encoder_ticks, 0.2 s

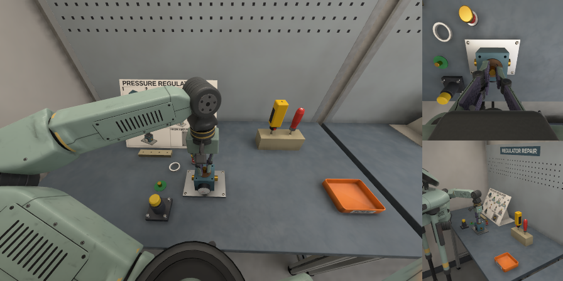R joints -55 111 65 132 58 93 118, 518 -98 99, 0 0 -100, -35 -94 0, 12. Torso joints 597. Base. Camera 235 -27 483, 70 -24 -67, -32 -95 0
1423,3308,2789,3549,2709,3109,3387,12,597,0,0,2048

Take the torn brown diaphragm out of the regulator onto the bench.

1437,3322,2773,3529,2689,3121,3383,8,597,0,0,2048
